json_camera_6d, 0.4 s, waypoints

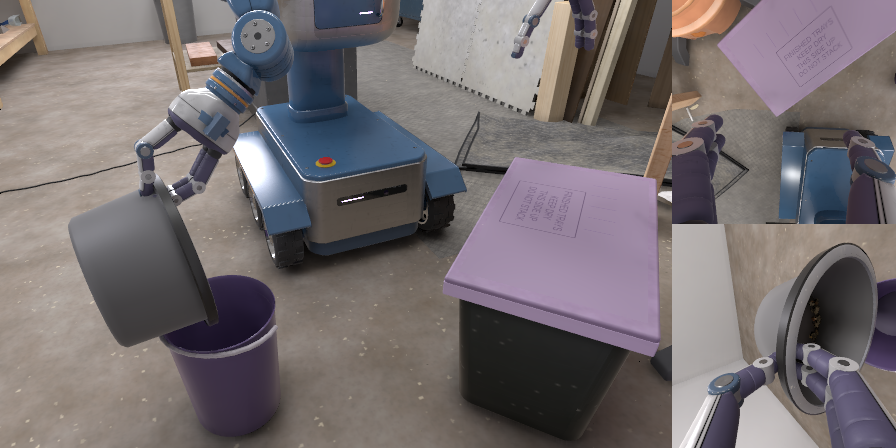R -238 -45 607, -62 78 2, 61 46 65, 0, tips 0 -7 144, 12 9 146, -12 8 146. L 391 -323 839, 4 85 52, -94 21 -28, 126, tips 0 75 145, 12 -74 147, -12 -74 147. Camera 712, -4 -85 -52
{"right": {"position": [-0.238, -0.045, 0.607], "rotation": [-0.495, -0.417, 0.762, 0.607, 0.462, 0.647], "gripper": 0.000, "thumb": [0.000, -0.007, 0.144], "index": [0.012, 0.009, 0.146], "middle": [-0.012, 0.008, 0.146]}, "left": {"position": [0.391, -0.323, 0.839], "rotation": [0.346, 0.478, -0.808, -0.937, 0.213, -0.275], "gripper": 0.126, "thumb": [0.000, 0.075, 0.145], "index": [0.012, -0.074, 0.147], "middle": [-0.012, -0.074, 0.147]}}

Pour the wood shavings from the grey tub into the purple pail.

{"right": {"position": [-0.215, -0.052, 0.618], "rotation": [-0.500, -0.406, 0.765, 0.475, 0.610, 0.634], "gripper": 0.000, "thumb": [0.000, 0.018, 0.129], "index": [0.012, -0.015, 0.132], "middle": [-0.012, -0.015, 0.133]}, "left": {"position": [0.391, -0.323, 0.839], "rotation": [0.346, 0.477, -0.808, -0.937, 0.213, -0.276], "gripper": 0.126, "thumb": [0.000, 0.075, 0.145], "index": [0.012, -0.074, 0.147], "middle": [-0.012, -0.074, 0.147]}}
